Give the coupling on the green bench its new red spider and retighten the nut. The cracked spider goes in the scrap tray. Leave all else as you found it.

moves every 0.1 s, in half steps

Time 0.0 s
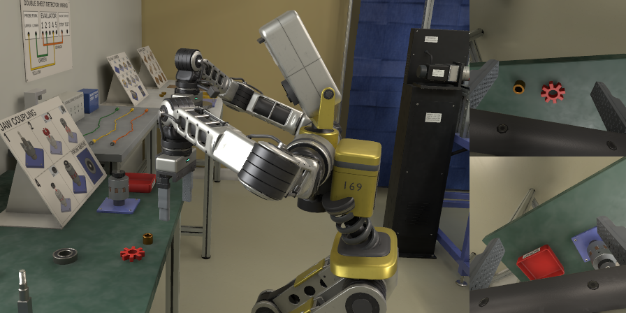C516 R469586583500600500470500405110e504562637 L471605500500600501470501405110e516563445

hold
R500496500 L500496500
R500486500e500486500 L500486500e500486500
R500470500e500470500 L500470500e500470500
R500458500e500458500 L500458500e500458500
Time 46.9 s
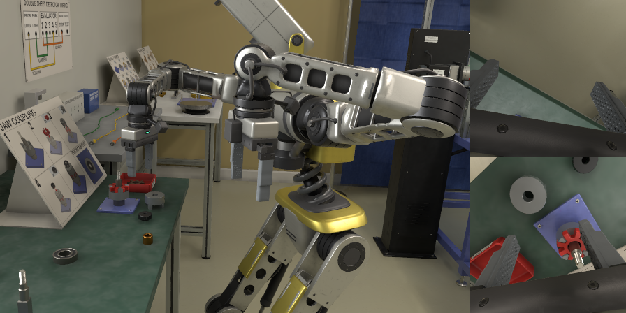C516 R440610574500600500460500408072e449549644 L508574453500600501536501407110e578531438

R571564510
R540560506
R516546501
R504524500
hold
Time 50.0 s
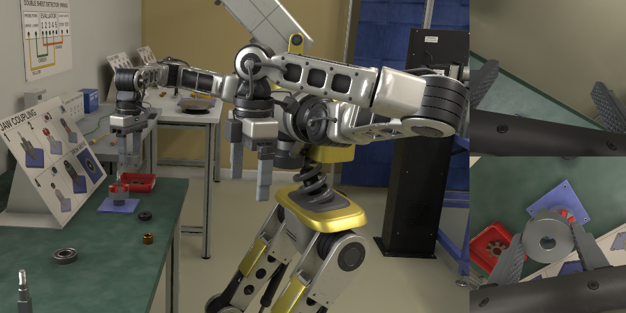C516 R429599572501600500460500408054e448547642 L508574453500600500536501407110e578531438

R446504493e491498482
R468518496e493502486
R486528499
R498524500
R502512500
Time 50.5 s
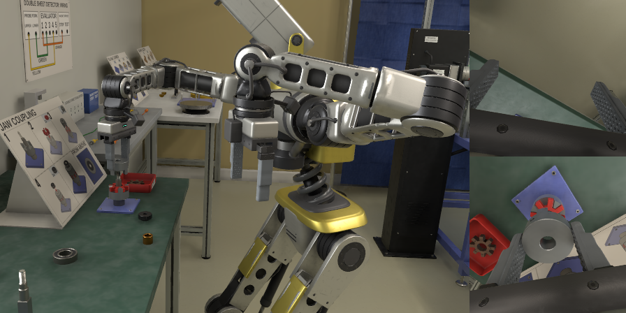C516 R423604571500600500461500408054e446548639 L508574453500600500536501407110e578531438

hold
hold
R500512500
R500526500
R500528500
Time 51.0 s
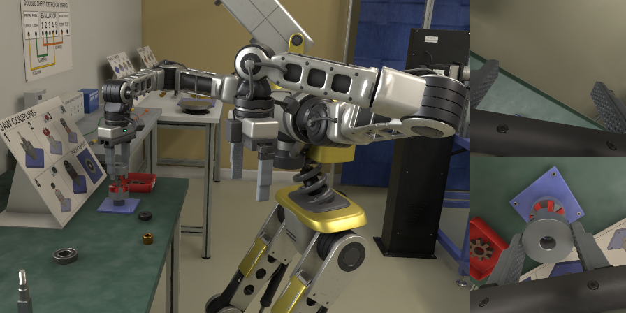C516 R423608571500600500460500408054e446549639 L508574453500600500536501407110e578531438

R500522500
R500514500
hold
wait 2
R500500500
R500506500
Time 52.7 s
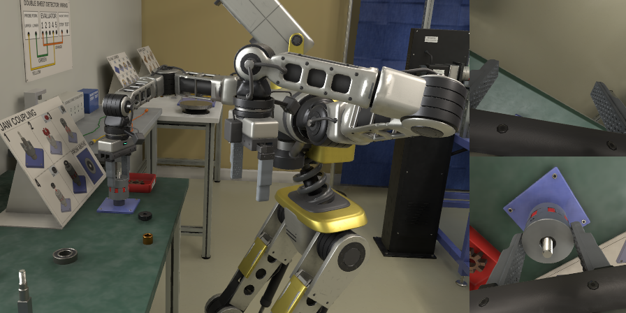C516 R423617571500600500460500408054e446553639 L508574453500600500536501407110e578531438

hold
hold
R500502500500500500514
R500502500500500500512
hold
hold
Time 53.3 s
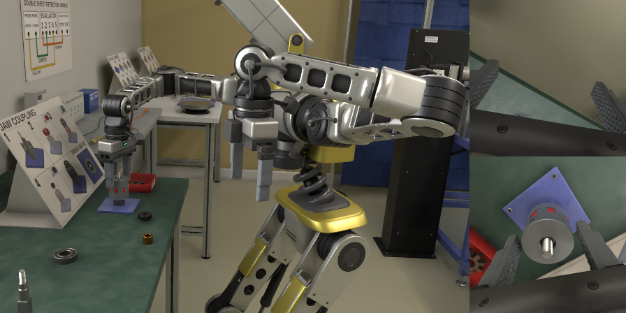C516 R423617571500600500460500408066e446553639 L508574453500600500536501407110e578531438

R500488500
R500470500
R500456500
R502452500
R509462490
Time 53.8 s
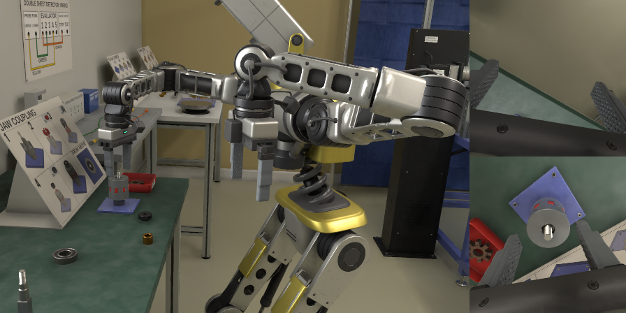C516 R423607571500600500460500408066e446550639 L508574453500600500536501407110e578531438

R525478477
R542496460
R555512447
R563528441e484500457
R563540443
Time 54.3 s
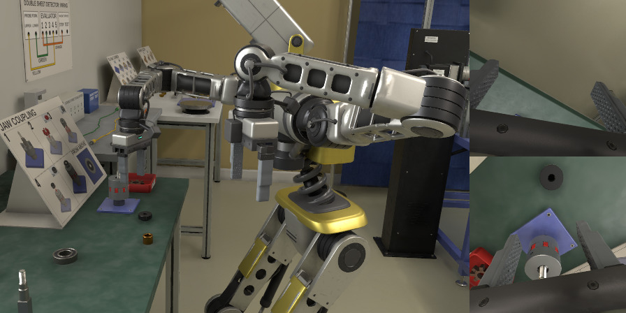C516 R437610558500600500460500408066e443549631 L508574453500600500536501407110e578531438

R553552449
R542566460
R527566475
R513554489
R504534498
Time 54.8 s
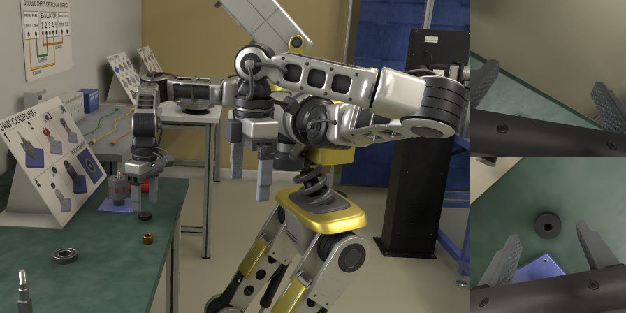C516 R445625551500600500460500408066e440556621 L508574453500600500536501407110e578531438

hold
hold
hold
R500500500
R500502500500500500490
R500514500
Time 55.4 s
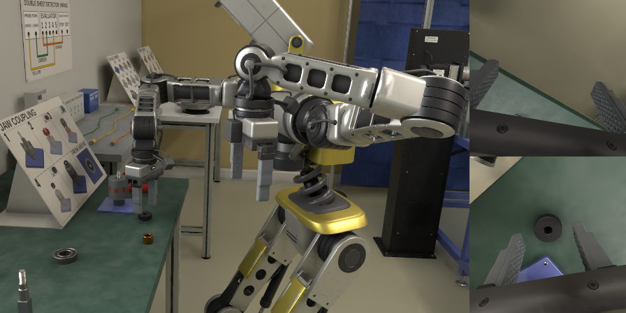C516 R445627551500600500460500408056e440557621 L508574453500600500536501407110e578532438

R500528500
R500532500
R500526500
R500514500
R500504500
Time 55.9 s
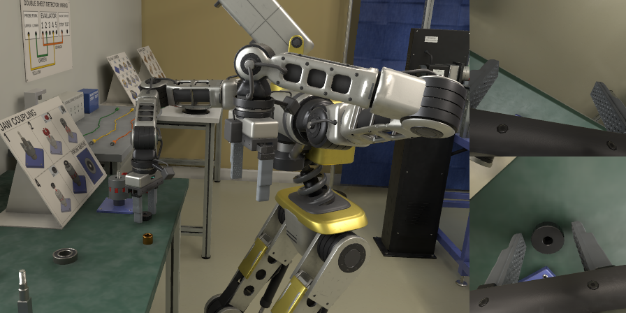C516 R445633551500600500460500408056e440560621 L508574453500600500536501407110e578532438

hold
hold
R500500500500500500460
R500500500500500500460
R500500500500500500462
hold
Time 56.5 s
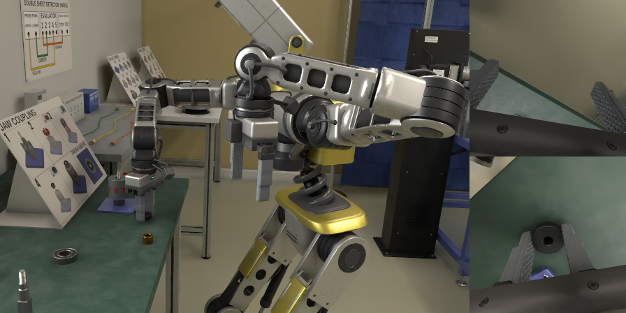C516 R445633551500600500460500408034e440560621 L508574453500600500536501407110e578532438

R500488500
R500468500
R500448500
R498432500
R498428502
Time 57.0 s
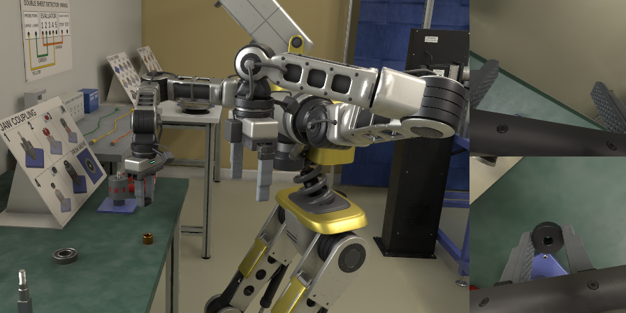C516 R445620551500600500460500408034e441556622 L508574453500600500536501407110e578531438

R498434504
R496446504
R496456502
R487462513
R466462532
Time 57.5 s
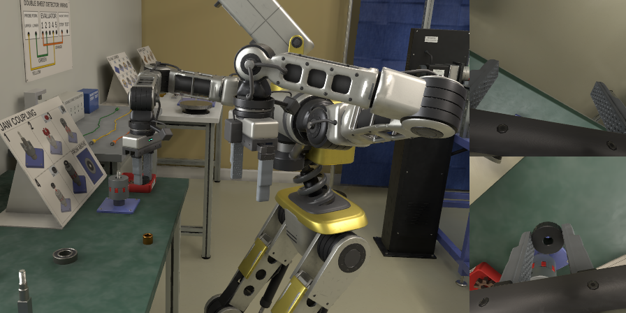C516 R442607553500600500461500408034e441549625 L508574453500600501536501407110e578531438

R446466549
R437472559e519486553
R435482561
R437492557
R452506544
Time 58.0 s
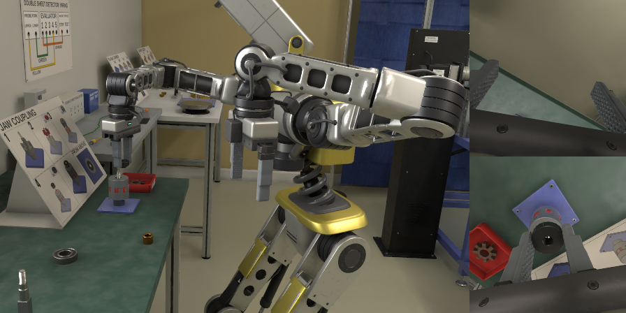C516 R425602569500600500460500408034e446547637 L508574453500600501536501407110e578532438

R471518527
R489518511
R496508504
hold
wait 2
R500502498
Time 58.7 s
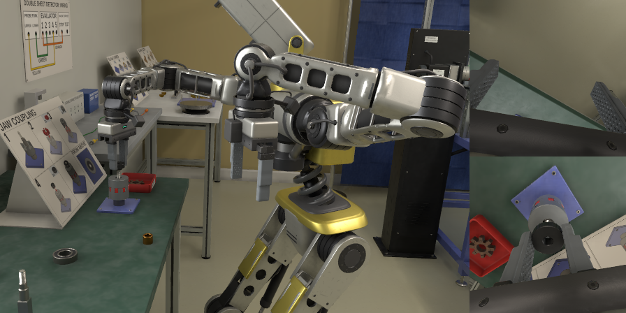C516 R423605571500600500460500408034e447549639 L508574453500600500536501407110e578532438

R500506498
R500510500
R502512500
R502512500
R500512500
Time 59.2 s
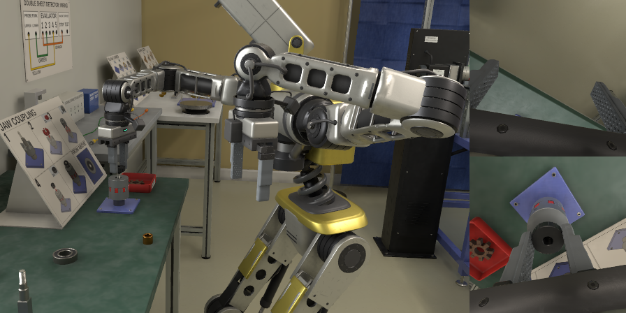C516 R423607571500600500460500408034e446550639 L508574453500600500536501407110e578532438

R500510500
R500510500
hold
hold
R500502500500516500500
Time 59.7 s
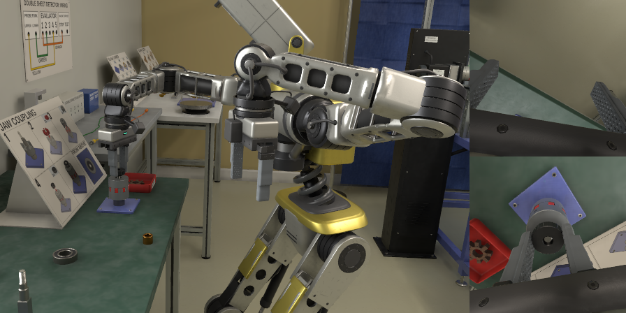C516 R423609571500600500460500408034e446551639 L508574453500600500536501407110e578532438

R500502500500538500500
R500502500500570500500
R500502500500598500500e500492498
R500502500500610500500
R500502500500612500500
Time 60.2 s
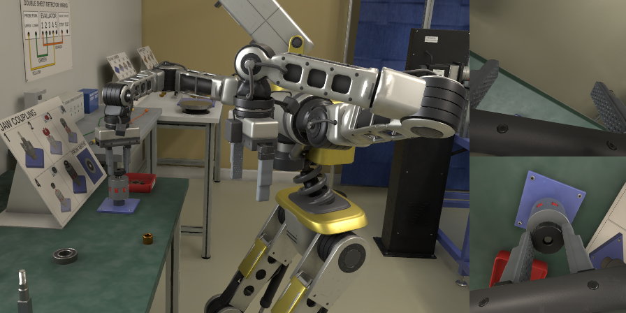C516 R423609571500600500410500456034e446550639 L508574453500600500536501407110e578532438

R500502500500612500500
R500502500500612500500
R500502500500612500500
R500502500500612500500e500492498
R500502500500612500500
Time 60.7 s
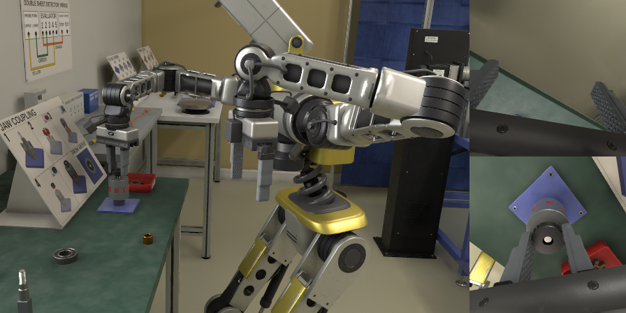C516 R423609571500600500418500557034e446549639 L508574453500600500536501407110e578531438

R502502500500604500500
R502502500500564500500
R502502500500522500500
hold
hold
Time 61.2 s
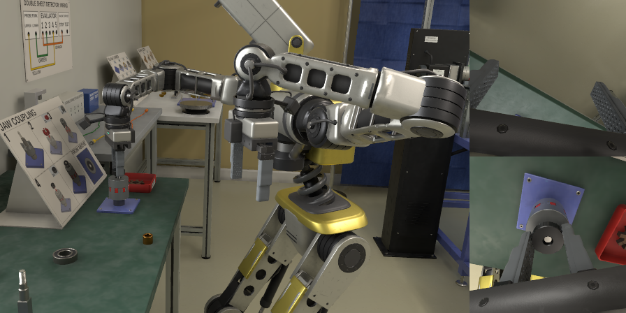C516 R423609571500600500456500590034e447549639 L508574453500600501536501407110e578532438

R500500500500500500500
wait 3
R500500500500500500514
R500500500500500500512
hold
hold
R500498500
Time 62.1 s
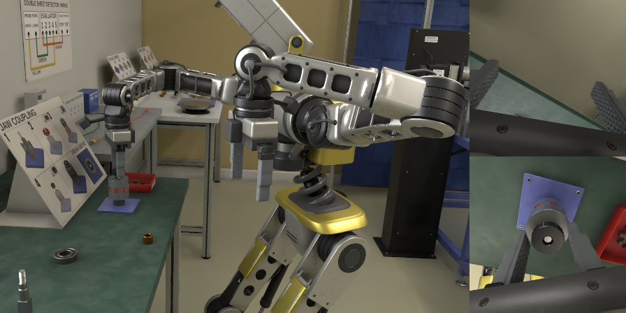C516 R423609571500600500456500590046e447549639 L508574453500600500536501407110e578531438

R502486500502498500500
R502470500504500498500
R506474498514502493500
R510490495523502489500
R512500493529502486500
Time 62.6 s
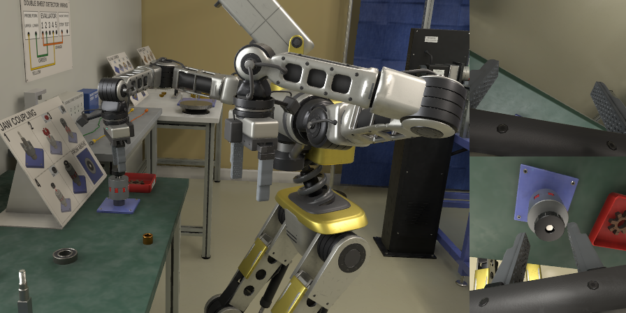C516 R424605570506599512456492589046e444547634 L508574453500600500536501407110e578531438

R512502495529502486500
R510504497525502489500
R506508500520502491500
R504514500
R502518500504500498500
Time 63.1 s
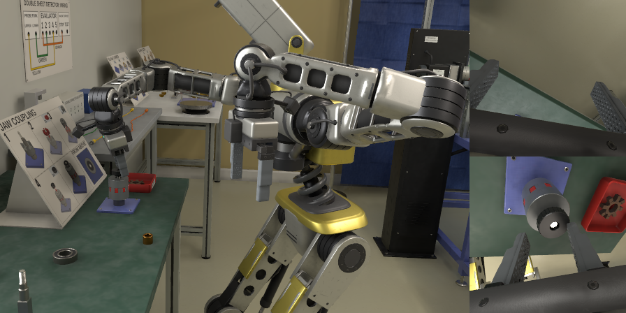C516 R426607570514595529456479588046e441547622 L508574453500600500536501407110e578531438

R500514500
hold
hold
R512510501
R522510501
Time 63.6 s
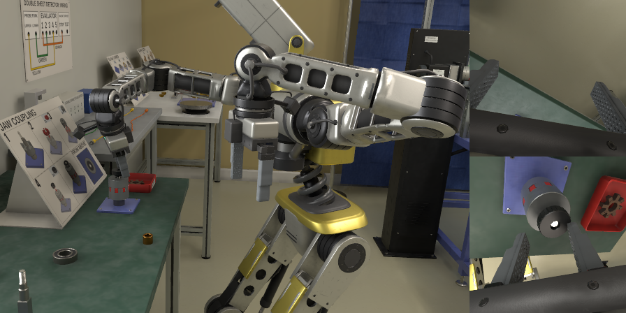C516 R427607570513594531456478587046e441547622 L508574453500600501536501407110e578532438

R528510493
R525512483
R515512473
R503510472
R491512474
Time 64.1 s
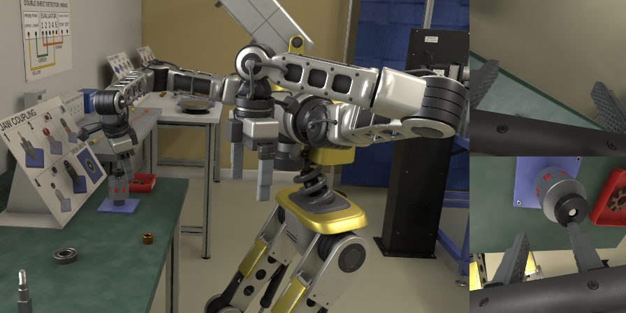C516 R430607565513594531456477587046e440547618 L508574453500600500536501407110e578532438

R481512481
R474512491
R472512503
R477512515
R485512525
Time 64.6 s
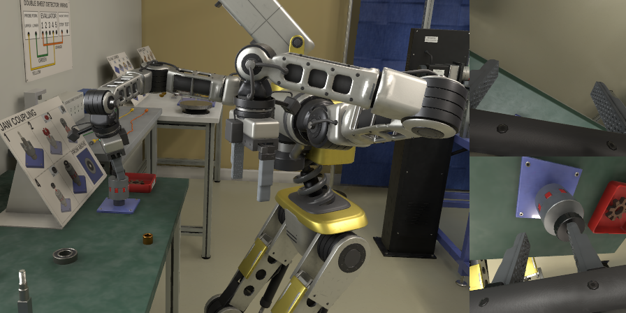C516 R425607565514594530456478587045e440547616 L508574453500600501536501407110e578532438

R498512530
R510512532
R521512523
R529512513
R530512498
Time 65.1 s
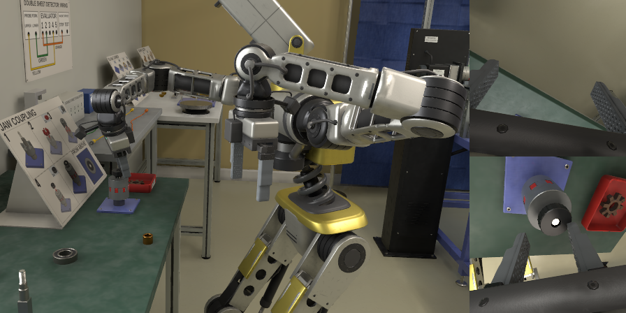C516 R428607570512594530456478587046e441547622 L508574453500600501536501407110e578532438

R527512489
R519510477
R509510472
R495510472
R483510479
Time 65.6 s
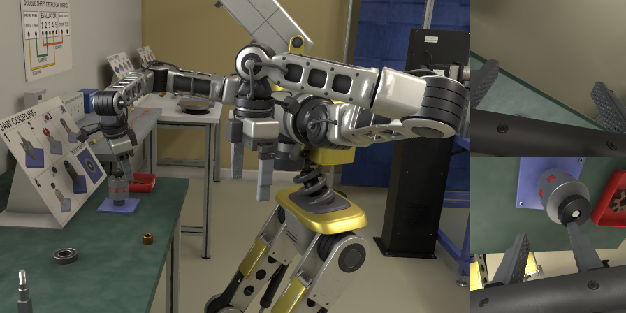C516 R430608564513594531456478587046e440548617 L508574453500600500536501407110e578531438

R475510489
R472510499e500498496
R475510513
R481512523
R493512528
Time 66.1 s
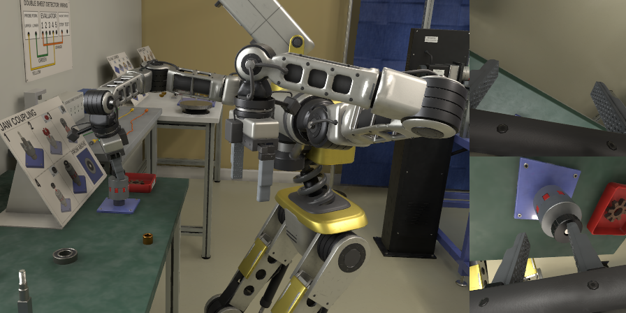C516 R424608566513594530456478587046e440547616 L508574453500600501536501407110e578531438

R506512532
R517512527
R525512517
R530512504
R530512492
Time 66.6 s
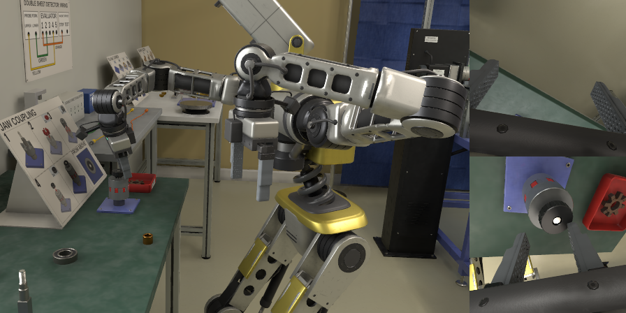C516 R429608570513594530456478587046e441547622 L508574453500600501536501407110e578531438

R523510481
R513510473
R501510472
R489510475
R479510483
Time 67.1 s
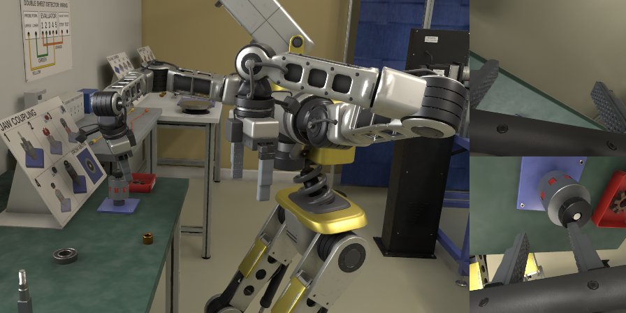C516 R429608564514594531456477587046e440547617 L508574453500600500536501407110e578531438

R474510493
R474512507
R477512519
R487512527
R500512530
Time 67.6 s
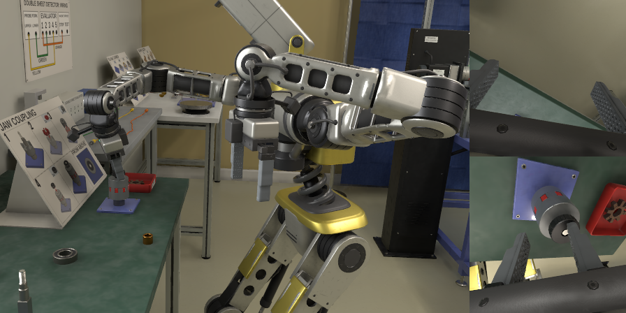C516 R424608567513594530456478587046e440547617 L508574453500600501536501407110e578531438

R513512527
R523512523
R529512511
R530510498
R525510485
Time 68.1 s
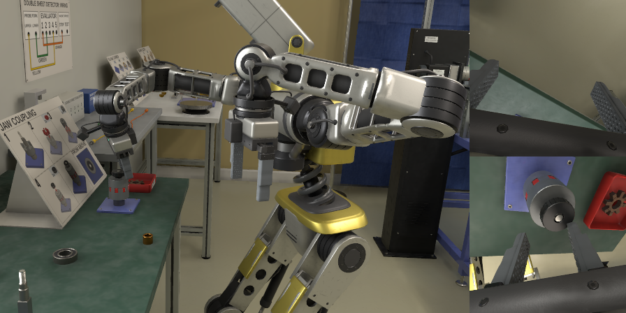C516 R430608569513594531456478587046e441547622 L508574453500600501536501407110e578531438

R517510477
R505510472
R493510472
R483510479
R475510489
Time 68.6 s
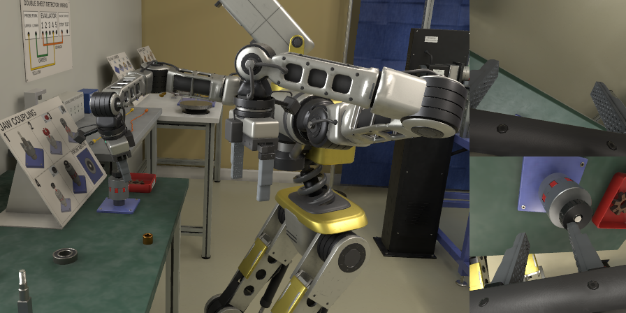C516 R429608564514594531457477587046e440548616 L508574453500600500536501407110e578531438

R472510501
R475512513
R485512525
R496512530
R508512530
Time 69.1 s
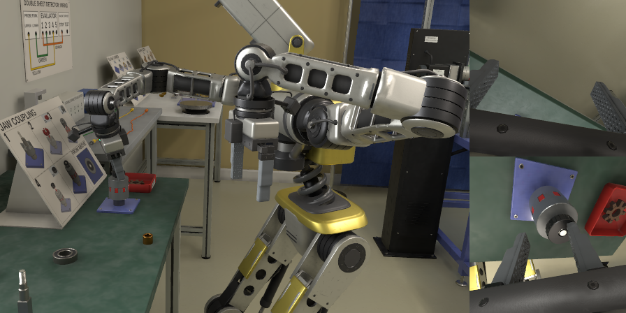C516 R424608568513594530456478587046e440548618 L508574453500600501536501407110e578531438

R519512525
R527512515
R530512502
R527510489
R521510479e497500486
